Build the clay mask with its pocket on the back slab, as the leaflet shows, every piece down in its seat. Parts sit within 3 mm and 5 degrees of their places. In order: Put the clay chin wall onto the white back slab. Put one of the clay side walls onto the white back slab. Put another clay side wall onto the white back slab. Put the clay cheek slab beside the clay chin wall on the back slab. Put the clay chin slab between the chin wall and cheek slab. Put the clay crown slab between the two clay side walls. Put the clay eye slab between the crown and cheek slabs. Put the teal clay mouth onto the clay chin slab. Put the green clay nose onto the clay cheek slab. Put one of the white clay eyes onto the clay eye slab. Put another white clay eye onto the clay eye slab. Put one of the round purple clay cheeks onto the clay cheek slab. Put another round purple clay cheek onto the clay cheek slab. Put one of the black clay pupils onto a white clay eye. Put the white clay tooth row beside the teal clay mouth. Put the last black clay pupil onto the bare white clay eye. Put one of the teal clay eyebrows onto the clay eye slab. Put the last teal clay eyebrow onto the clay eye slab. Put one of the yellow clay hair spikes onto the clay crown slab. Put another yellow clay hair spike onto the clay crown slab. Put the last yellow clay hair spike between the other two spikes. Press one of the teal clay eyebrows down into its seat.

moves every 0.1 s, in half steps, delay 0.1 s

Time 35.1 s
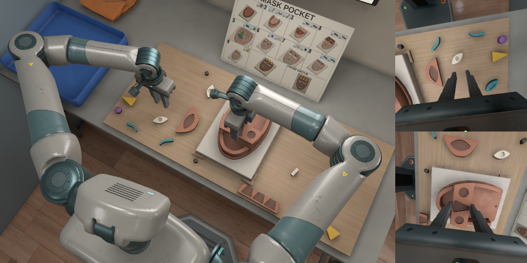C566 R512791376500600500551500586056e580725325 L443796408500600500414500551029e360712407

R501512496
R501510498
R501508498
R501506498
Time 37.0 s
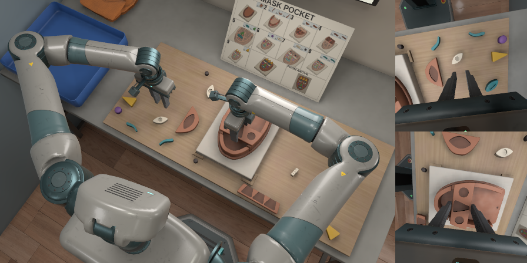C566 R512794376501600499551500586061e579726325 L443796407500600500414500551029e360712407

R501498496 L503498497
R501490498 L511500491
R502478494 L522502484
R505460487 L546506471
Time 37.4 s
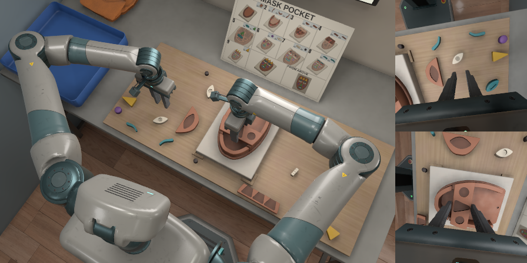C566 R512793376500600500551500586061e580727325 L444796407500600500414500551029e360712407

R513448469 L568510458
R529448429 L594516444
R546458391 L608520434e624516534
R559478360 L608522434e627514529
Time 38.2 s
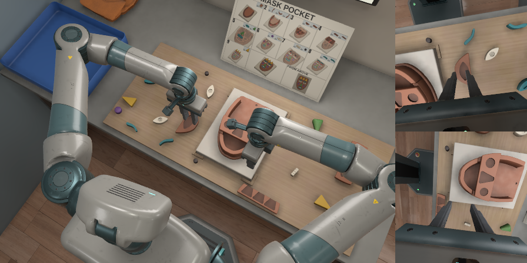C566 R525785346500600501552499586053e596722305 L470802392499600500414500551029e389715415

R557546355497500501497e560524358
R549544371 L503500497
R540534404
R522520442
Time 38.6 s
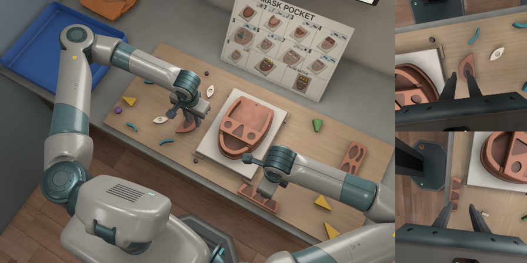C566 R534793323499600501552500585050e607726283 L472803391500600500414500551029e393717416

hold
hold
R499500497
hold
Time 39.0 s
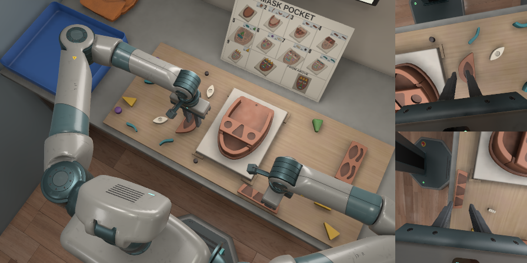C566 R536795319499600500552500586050e609728275 L472803391500600500414500551029e393717416

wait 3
R496498499
hold
hold
R498498499
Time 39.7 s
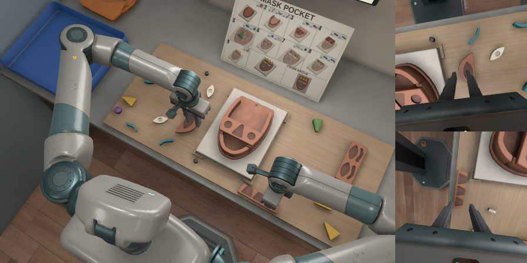C566 R536795318499600500552501586050e609728275 L472803391500600500414500551029e393717416

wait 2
L498508499
L498518499
L499526497
L499524497
L499518497
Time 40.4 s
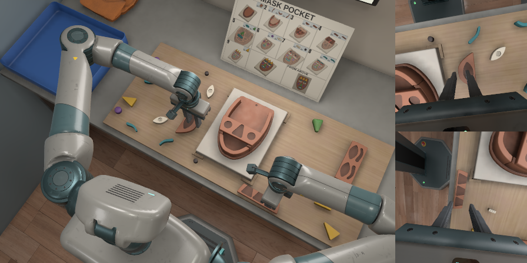C566 R536795319499600500552501586050e609728275 L472806391500600500414500551029e393718416

L498510499
hold
L499500497500500500483
hold
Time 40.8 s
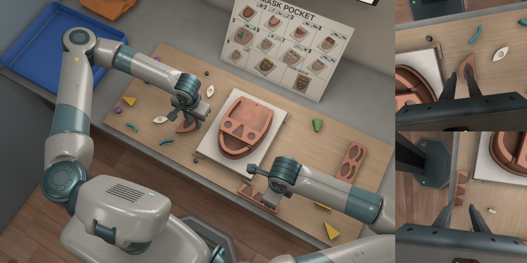C566 R536795319499600500552501586050e609728275 L472808391500600500414500551029e393720415

hold
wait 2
L499488497500502500493
L499474496500504500500
L507448492500512500500
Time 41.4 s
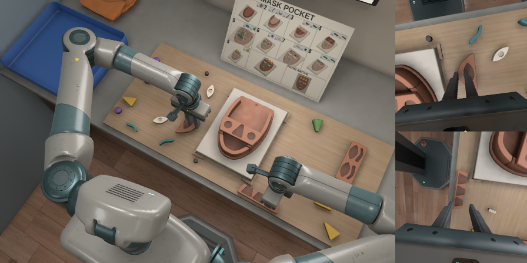C566 R536795319499600500552501586050e609728275 L472808391500600500414500551018e393720415

L517424482500526500500
L533400465502548501500
L547388449502570501500e565426501
L558392436500586500500
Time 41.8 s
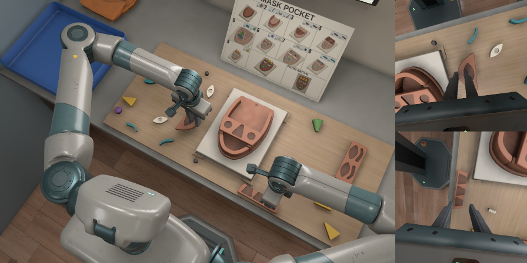C566 R536795319499600500552501585050e609728275 L474798389500600500421500561018e395714416

L564406431500596500500
L568438426499602502500
L568468426500604500500
L570490425500606500500
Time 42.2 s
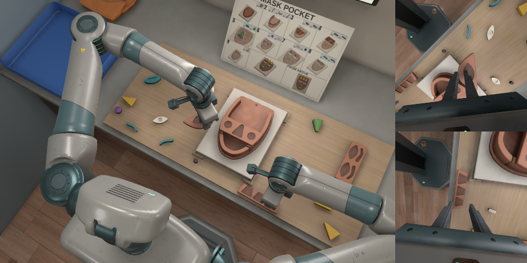C566 R536795318499600500552501586050e609728275 L484782378500600500461500592018e409704415

L570502427500604500500e603506485
L565510429500598500500e600506480
L558518437500588500500
L542526451500568500500
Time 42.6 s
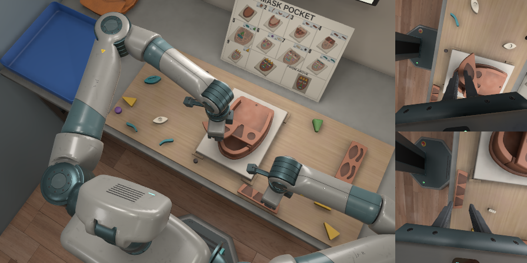C566 R536795319499600500552501586050e609728275 L496782366499600500519500598018e426703413

L529526466499548497500
L515518482499526497500
hold
hold
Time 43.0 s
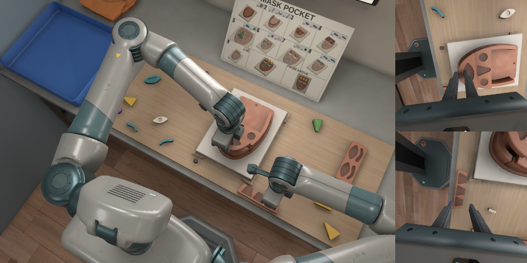C566 R536795318499600500552500586050e609728275 L502786360499600500550500587018e435707411

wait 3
L496498499
L494500500
hold
hold
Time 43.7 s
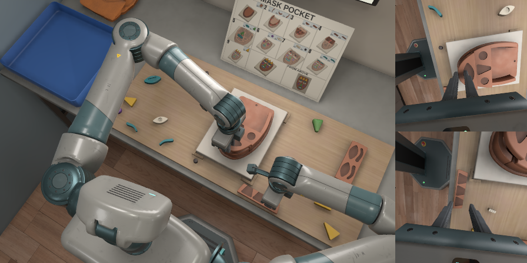C566 R536795318499600500552501586050e609728275 L502786360500600500551500586018e436707411

hold
hold
L499506497
L501514498
L501518498
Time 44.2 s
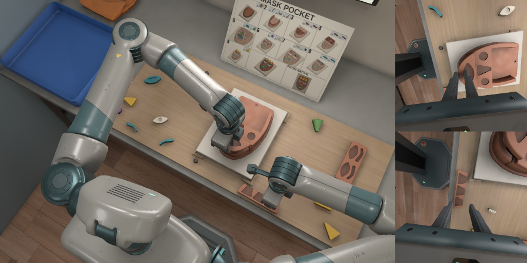C566 R536795318499600500552501586050e609728275 L502787360500600500551500586018e435707411

L500518500
L498516499
L498514499
L498510499
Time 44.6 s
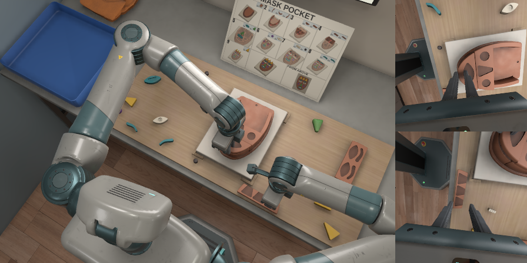C566 R536795318499600500552501586050e609728275 L502790360500600500551500586018e436710411

L498508499
hold
hold
hold
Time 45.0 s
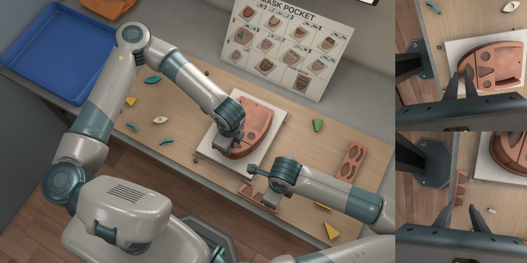C566 R536795318499600500552501586050e609728275 L502792360500600500551500586018e436711411

hold
L496500499500500500510
R497498501 L496498499500500500505
L496492499
R497500501 L495480502
R489506502 L485464514500496500500
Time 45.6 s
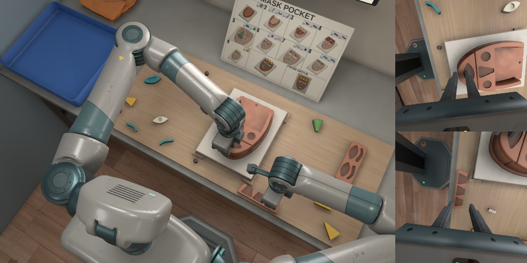C566 R536795319499600500552501585050e609728275 L502792360500600500551500586023e436711411

R477514505 L470452532500492500500
R459528509501502498500 L442456563500484500500
R446540515 L415468591500476500506
R449542514 L396488612500470500500
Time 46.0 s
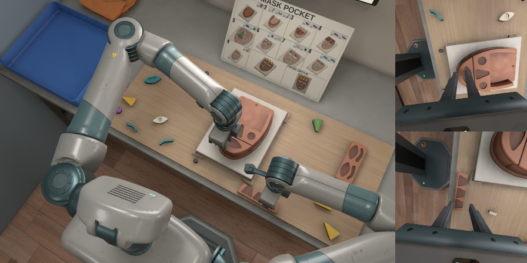C566 R534797319499600500552500585050e607730279 L499786364500600500547500588023e430707412

R461534510 L388502622500468500506e335502519
R480520504 L385516623500468500500e336510509
L386524621502468501506e344512499
L388530622502468501500
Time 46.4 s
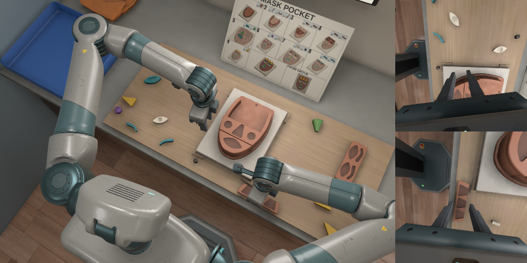C566 R527803321500600500553500585050e604736286 L482785383500600499532501595034e404707416

R498500499 L387534624502468501505
L387534626502468501500
L387534626502468501500
L385536623502468501500e396518470
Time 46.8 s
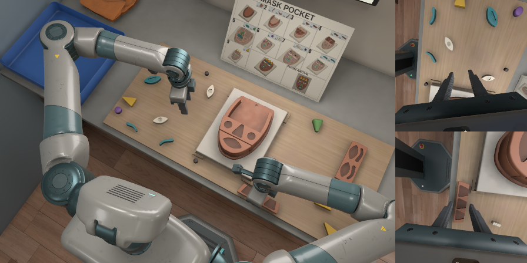C566 R527803321500600500553500585050e604737287 L464790403500600500514500599045e380710414

L388536622502468501500e409514471
L390534621502468501500e421514473
L394532618502468501500e435514475
L405532603502472501500
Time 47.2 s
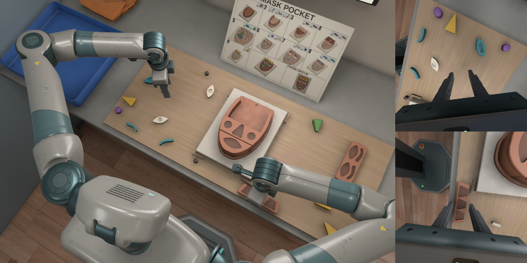C566 R527803322500600500553500585050e603737287 L445796424500600500496500600045e363713408

L420530584502476501500
L444526559502484501500
L465520539502490501500
L483512519
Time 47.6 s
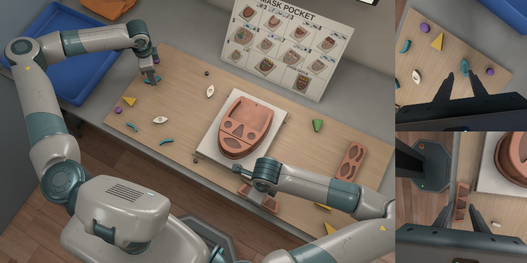C566 R527803322500600500553500585050e603737286 L431802439500600499482501598045e355716405

hold
hold
hold
hold
hold
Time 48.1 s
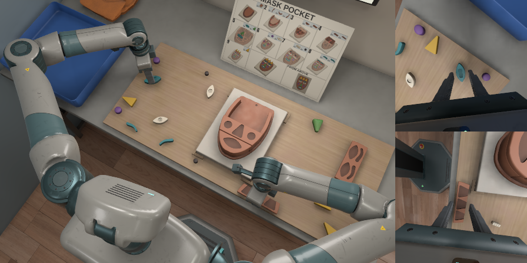C566 R527803322500600500553500585050e603737287 L429804442500600500480500598045e355716405

hold
L503498497
L504496495
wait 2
L501498498
